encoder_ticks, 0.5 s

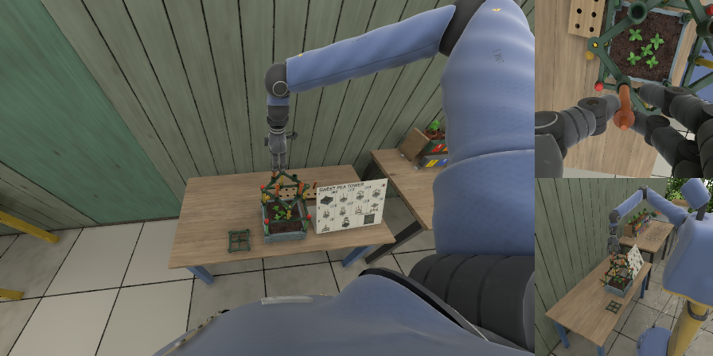R joints 109 39 -116 118 -71 6 -13, 670 -188 472, 1 -1 -100, -100 0 -1, 10, tips 0 -15 177, 15 24 178, -15 12 179. Torso joints 905. Base. Camera 133 -25 1037, 63 -15 -76, -23 -97 0
3293,2487,726,3394,1237,2114,1905,10,0,-15,177,15,24,178,-15,12,179,905,0,0,2048

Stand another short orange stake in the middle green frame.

3286,2486,720,3389,1248,2107,1905,0,0,-6,174,15,25,178,-15,-3,172,904,0,0,2048
